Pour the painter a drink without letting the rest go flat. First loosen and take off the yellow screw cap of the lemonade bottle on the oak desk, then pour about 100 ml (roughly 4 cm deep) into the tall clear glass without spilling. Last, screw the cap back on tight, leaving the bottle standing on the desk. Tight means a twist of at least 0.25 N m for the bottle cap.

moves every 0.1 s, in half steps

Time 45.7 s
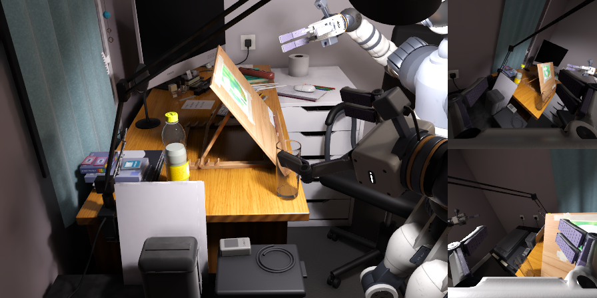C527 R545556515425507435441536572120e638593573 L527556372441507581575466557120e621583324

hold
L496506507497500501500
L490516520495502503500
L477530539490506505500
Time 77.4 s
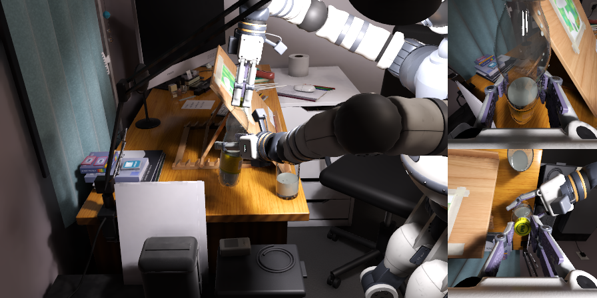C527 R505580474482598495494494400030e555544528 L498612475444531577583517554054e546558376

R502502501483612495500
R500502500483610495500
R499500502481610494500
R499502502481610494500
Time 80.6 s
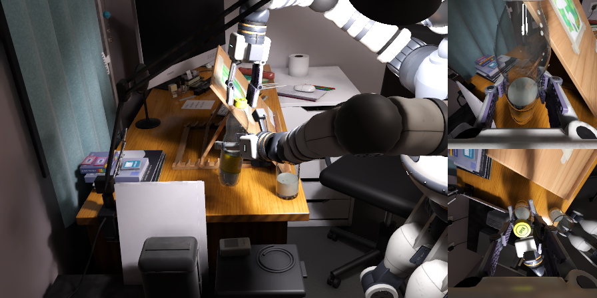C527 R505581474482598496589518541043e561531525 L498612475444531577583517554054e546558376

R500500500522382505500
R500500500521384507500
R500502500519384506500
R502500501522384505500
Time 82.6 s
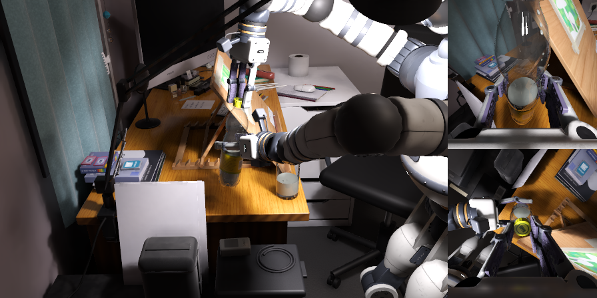C527 R505581474482598495451495587030e558537527 L498612475444531577583517554054e546558376

R500500500480612496500
R500500500480616496500
R500500500480616496500
R500500500480616496500e506492500
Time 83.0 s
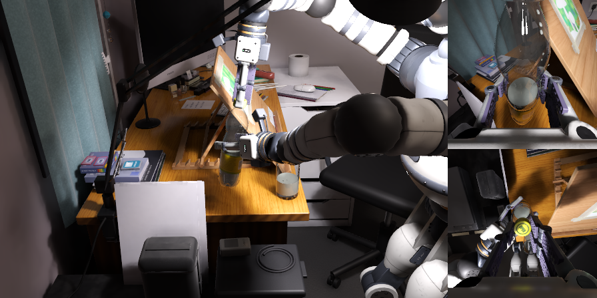C527 R505581474483598496527509596030e559534526 L498612475444531577583517554054e546558376

R499500502480618496500
R499500502478618495500
R500500500480618496500
R500500500482614497500
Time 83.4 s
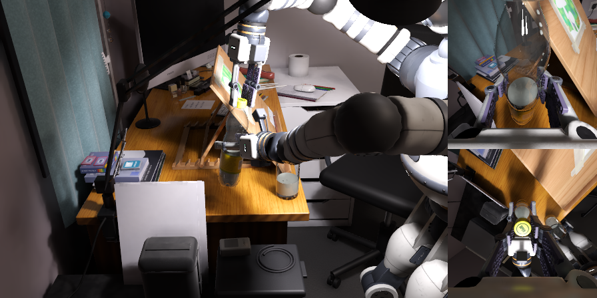C527 R505581474483598495587518545030e560532526 L498612475444531577583518554054e546558376

R500500500484594497500
R499500502488574498500
R499500502490562499500
R500500500492558500500 L501498498501498498500
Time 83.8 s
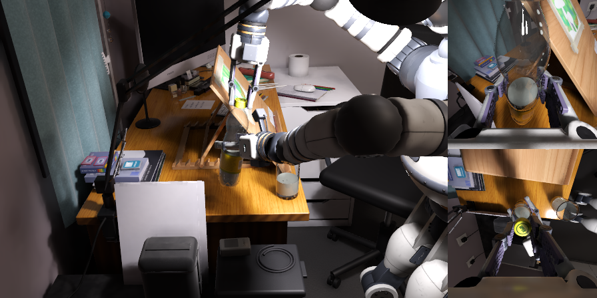C527 R505581474483598495598517497030e562530525 L498612475445531577583518552054e546558376

R500500500496540501500
R500498500498520499500
L498498499500494500500
L498498499500492500500
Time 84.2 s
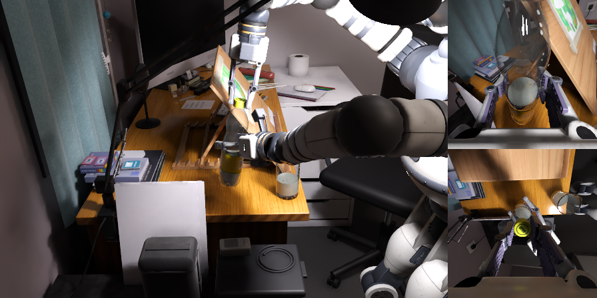C527 R505581474482598496598517487030e562529525 L498612475445531578584517552054e546558375

hold
hold
hold
hold
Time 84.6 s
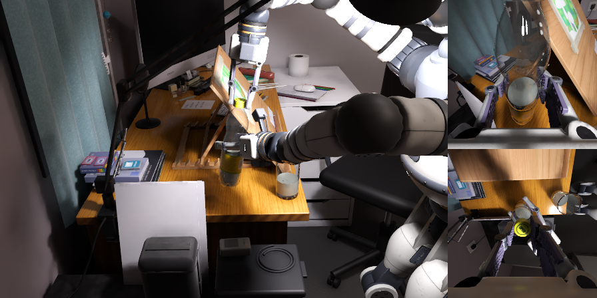C527 R505581474482598496598517486030e562529524 L498612475445531577583517553054e546558376

hold
R502502501500504500490
hold
hold
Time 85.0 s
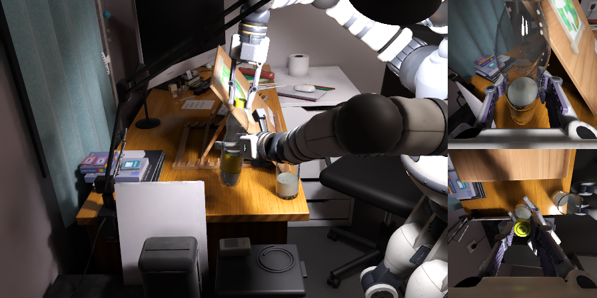C527 R505581474481598496597518487030e563529525 L498612475444531577583517553054e546558376

hold
R500500500
hold
hold
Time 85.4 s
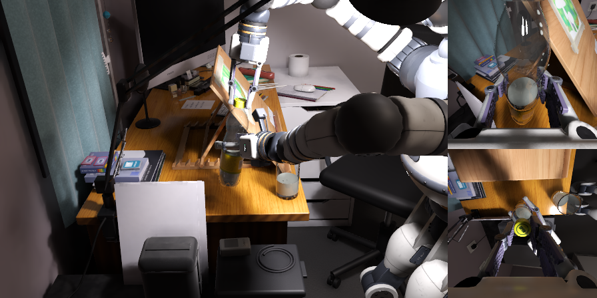C527 R505581474482598496597518486030e562529525 L498612475444531577583517553054e546558376

hold
hold
hold
hold
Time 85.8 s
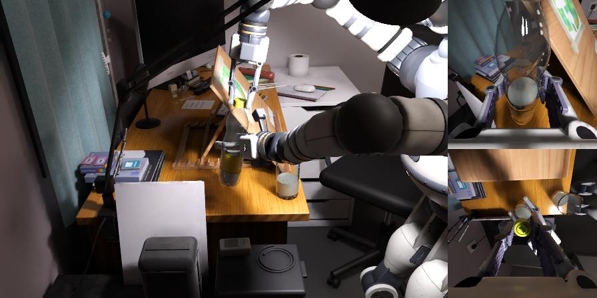C527 R505581474481598496597518486030e563529525 L498612475444531577583517553054e546558376

hold
hold
hold
hold
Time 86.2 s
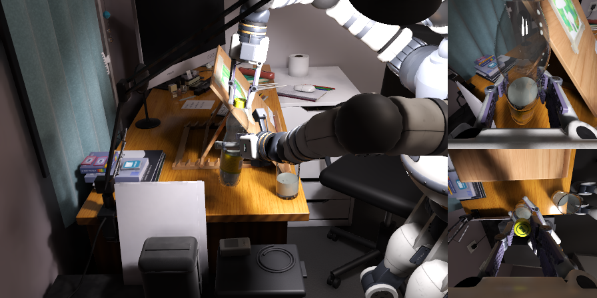C527 R505581474482598496597518486030e563529525 L498612475444531577583517553054e546558376

hold
hold
hold
hold
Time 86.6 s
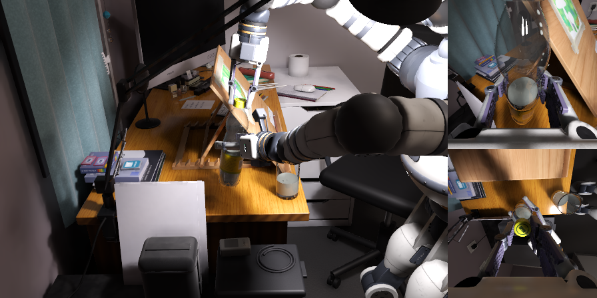C527 R505581474482598495597518486030e562529525 L498612475444531577583517553054e546558376

hold
hold
hold
hold
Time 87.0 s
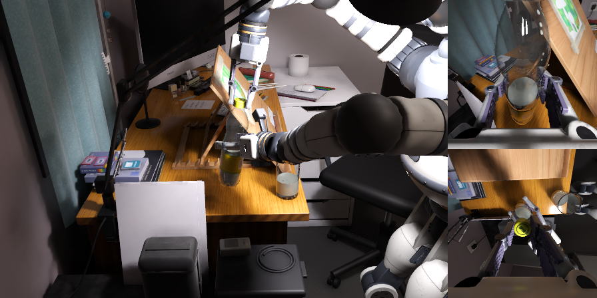C527 R505581474482598495597518486030e562529525 L498612475444531577583517554054e546558376

hold
hold
hold
R502502501501504498522
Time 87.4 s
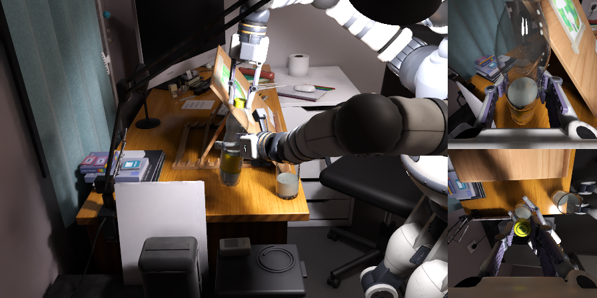C527 R505581474482598495597517486030e562529525 L498612475444531577583517554054e546558376

hold
hold
hold
R500500500
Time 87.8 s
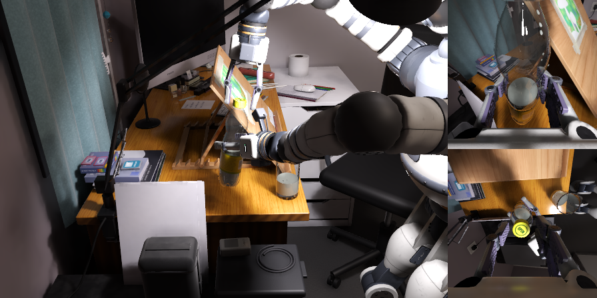C527 R505581474482598496597517485052e562529525 L498612475443531576582517555054e546557376

L502500501
L502500501500502500500
R504488501
R508472502 L500498500500502500500
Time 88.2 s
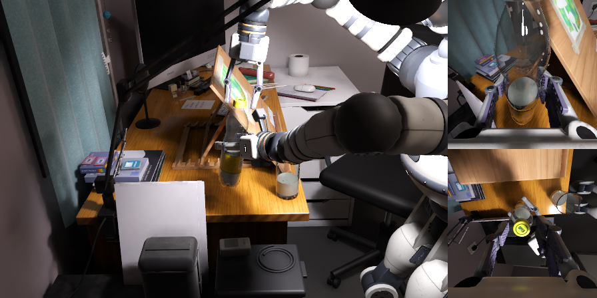C527 R505580474482598496597517484052e562529524 L498612475444531576583517554054e546558376

R524452505
R541442511
R558444514 L491500503500496500500
R568454517 L475500507501492498500
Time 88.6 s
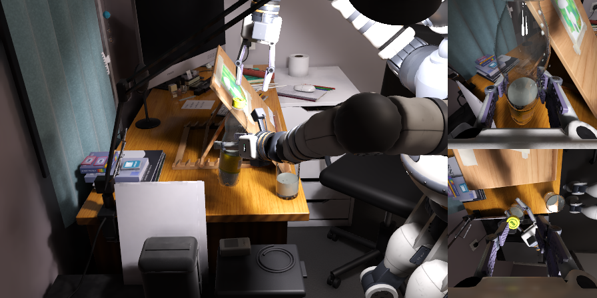C527 R514570476482598496597517484052e568524527 L496612476443531576582516555054e546558377

R562472517 L454500515502486494500
R546484514 L436498518504478493500
R527494506 L418500523505472491500
L404504525505466489500e490498587
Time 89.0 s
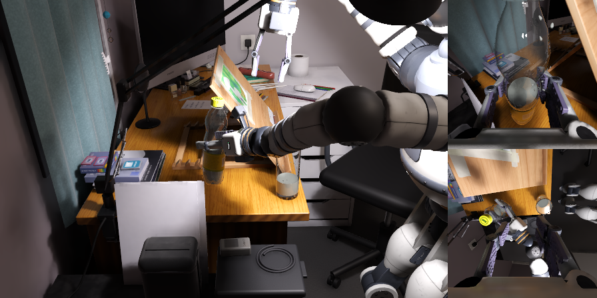C527 R522566478482598496597517484052e574521533 L483612480434533568574510567054e544558386

L397508527505464489500e492504600
L397512527505462489500e498512606
R502500501 L409520522505466491500e502526601
L424526516505470491500e507536592
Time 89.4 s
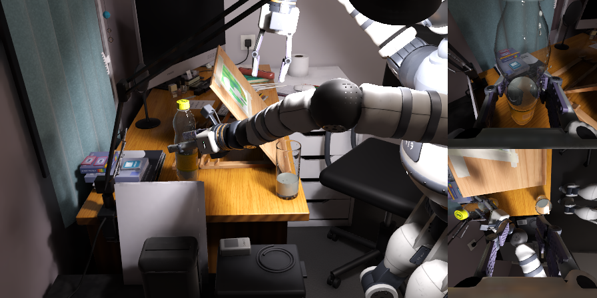C527 R522566478482598496597517484052e574521533 L463616485423536553557503582054e543562405

L448532511504478493500e508542569
L469532507503486497500e507540546
L485528502e505532525
L494526500501496498500e502524513
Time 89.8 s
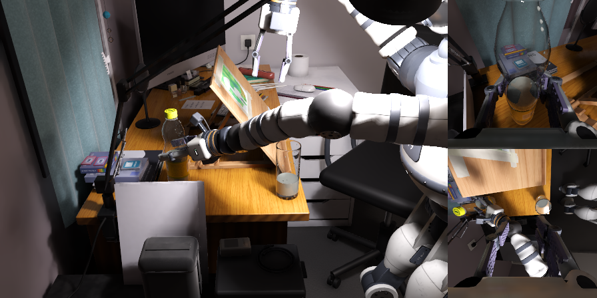C527 R522566478482598496597517484052e574521533 L457622486419536546550500587054e545570416

R500500500 L498516499e500514506
Le499506502
hold
hold
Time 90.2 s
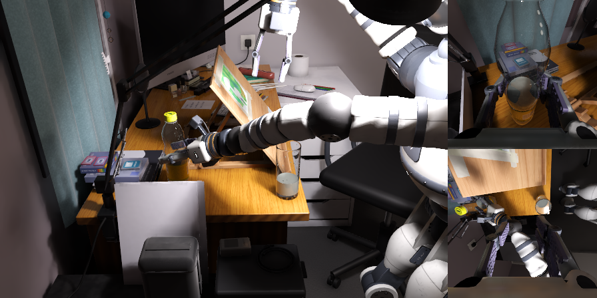C527 R522566478482598496597517484052e574521533 L457624486419537546549499587054e545571416

hold
hold
hold
L500500500
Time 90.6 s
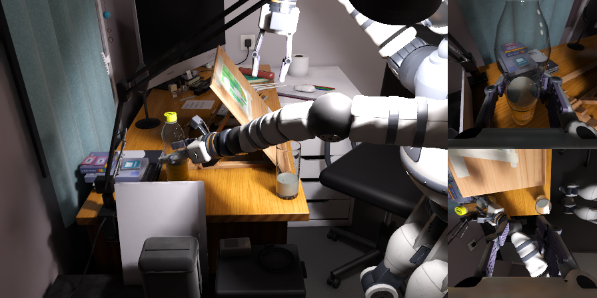C527 R522567478482598496597517484052e574521533 L457624486419537546549499587054e545572416

L500504500500500500512
L500504500
hold
hold
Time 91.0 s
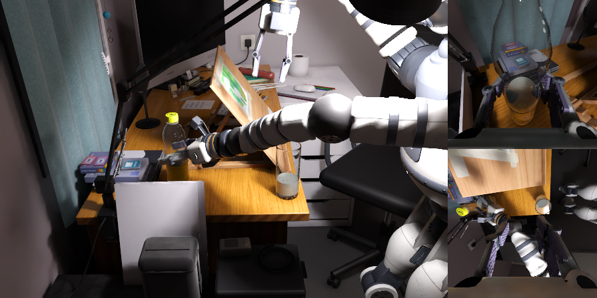C527 R522567478482598496597517484052e574521533 L457625486419537546549499587066e545572416

hold
hold
L500500500500500500526
L500500500
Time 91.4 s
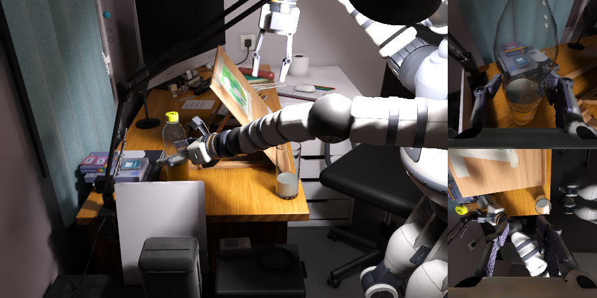C527 R522567478482598496597517484052e574521533 L457625486419537546549499587087e545572416

hold
hold
L503498499
L511494493
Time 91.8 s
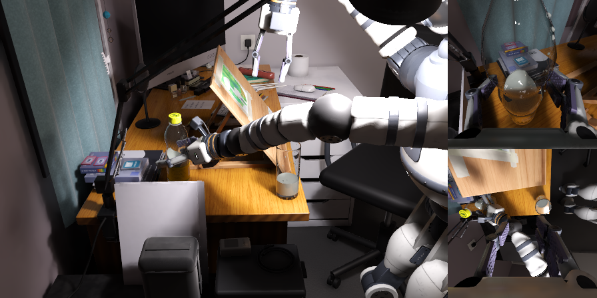C527 R522567478482598496597517484052e574521533 L457624486419537546549499587092e545572416

L523488488
L538480478
L553474470499502502500
L566468462e497438441
